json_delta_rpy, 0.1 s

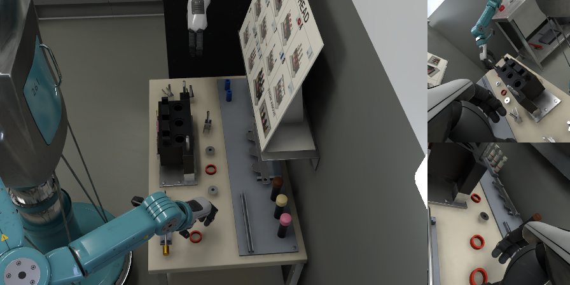R 473 -267 53, 0 -1 -100, 79 61 0, 42, tips 15 18 124, 23 75 126, 6 76 125. L 509 226 217, 0 0 -100, 0 100 0, 36, tips 15 -21 124, 24 -72 126, 7 -72 125. Base. Camera 447 -846 1075, 7 64 -77, 100 -9 2

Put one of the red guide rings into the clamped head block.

{"right": {"position": {"x": -0.2, "y": 0.0, "z": -6.2}, "grip": 0.43}}
